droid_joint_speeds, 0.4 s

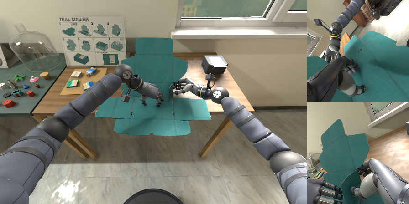R joints 34 37 -37 87 88 -32 33, 627 -104 838, 3 92 -39, 100 -4 0, 46, tips 14 16 124, 21 77 126, 4 76 125, -12 77 122, -27 79 109. L joints 55 21 -53 85 75 -74 -48, 553 10 798, 14 -1 -99, 5 100 0, 49, tips 15 -15 125, 21 -78 125, 4 -79 125, -13 -81 122, -28 -82 109. Torso joints 591. Base. Head 0 49. Camera 126 0 1300, 66 0 -75, 0 -100 0

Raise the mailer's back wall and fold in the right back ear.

[-0.01, -0.03, -0.06, 0.08, -0.17, 0.06, 0.18, 0.71, -0.001, 0.008, 0.001, -0.001, 0.002, 0.000, 0.000, -0.022, 0.000, 0.000, -0.019, 0.000, 0.000, -0.019, 0.000, 0.00, 0.00, 0.00, 0.00, 0.00, 0.00, 0.00, 0.44, 0.000, 0.003, 0.000, 0.002, -0.003, 0.001, 0.000, 0.000, 0.000, 0.000, 0.000, 0.000, 0.000, 0.000, 0.000, 0.000, 0.000, 0.000, 0.000, 0.00, 0.00]
